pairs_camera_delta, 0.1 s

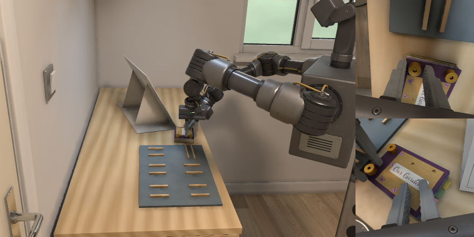R 47 33 1614, -59 75 -31, -71 -29 64, 14. L 56 64 1528, -4 93 37, -100 -4 -1, 25. Base. Camera 1483, 4 -93 -37

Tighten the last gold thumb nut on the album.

R: position x=+1 y=+7 z=+3 rotation rx=+0.4 ry=+0.3 rz=-0.8 | L: position x=-1 y=+1 z=+1 rotation rx=+0.9 ry=-25.3 rz=-10.3 grip=-1
